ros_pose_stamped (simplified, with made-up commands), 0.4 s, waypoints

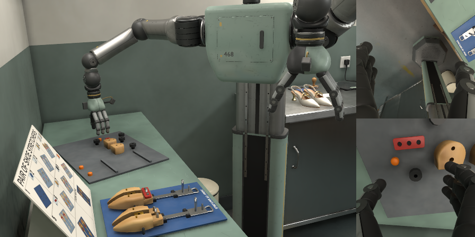R 129 -698 938, 2 4 -100, 48 88 5, 94, tips 0 -59 146, 23 53 147, 0 53 147, -23 53 147. L 498 254 1208, 0 0 -100, 0 -100 0, 126, tips 0 76 145, 23 -74 147, 0 -74 147, -23 -74 147. Base. Camera 1325 354 1429, -85 -45 -29, -45 89 -4
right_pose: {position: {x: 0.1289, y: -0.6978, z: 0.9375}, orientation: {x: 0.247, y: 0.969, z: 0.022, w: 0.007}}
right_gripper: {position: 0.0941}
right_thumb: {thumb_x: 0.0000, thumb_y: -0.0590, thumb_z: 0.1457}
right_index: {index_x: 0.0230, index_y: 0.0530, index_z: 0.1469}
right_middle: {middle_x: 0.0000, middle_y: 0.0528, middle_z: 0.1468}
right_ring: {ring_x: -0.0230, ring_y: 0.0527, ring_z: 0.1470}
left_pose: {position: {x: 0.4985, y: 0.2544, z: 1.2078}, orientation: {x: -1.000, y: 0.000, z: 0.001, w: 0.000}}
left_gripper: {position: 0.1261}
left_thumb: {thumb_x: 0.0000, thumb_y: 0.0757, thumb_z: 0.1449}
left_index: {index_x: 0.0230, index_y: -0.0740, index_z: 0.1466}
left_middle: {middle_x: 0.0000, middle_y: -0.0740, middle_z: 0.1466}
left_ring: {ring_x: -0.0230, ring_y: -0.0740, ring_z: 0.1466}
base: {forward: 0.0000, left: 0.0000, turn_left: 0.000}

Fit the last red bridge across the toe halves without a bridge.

right_pose: {position: {x: 0.1099, y: -0.6903, z: 0.9349}, orientation: {x: -0.051, y: 0.999, z: 0.009, w: 0.000}}
right_gripper: {position: 0.0669}
right_thumb: {thumb_x: 0.0000, thumb_y: -0.0468, thumb_z: 0.1447}
right_index: {index_x: 0.0230, index_y: 0.0357, index_z: 0.1469}
right_middle: {middle_x: 0.0000, middle_y: 0.0345, middle_z: 0.1468}
right_ring: {ring_x: -0.0230, ring_y: 0.0355, ring_z: 0.1470}
left_pose: {position: {x: 0.4980, y: 0.2546, z: 1.2076}, orientation: {x: -1.000, y: 0.000, z: 0.000, w: 0.000}}
base: {forward: 0.0001, left: 0.0001, turn_left: 0.000}
